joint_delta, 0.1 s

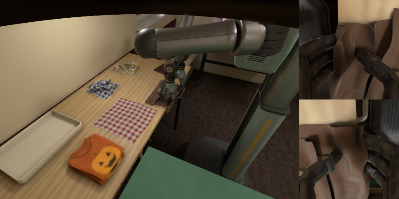R joints 90 14 -124 112 -59 -16 6, 398 -59 798, 7 0 -100, -100 3 -7, 24, tips 0 -20 142, 23 23 145, 0 22 146, -23 22 146. L joints 85 25 -118 113 -63 -19 -6, 403 101 800, 5 -1 -100, 100 -4 5, 26, tips 0 21 143, 23 -22 146, 0 -22 146, -23 -23 146. Torso joints 765. Base. Camera 173 842 1446, 32 -70 -64, -91 -42 1

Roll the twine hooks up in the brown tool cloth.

R500502501496498514494506t500497503i500500501m500501501r500501501 L500501501498498509498505t500504502i500499501m500499501r500499501
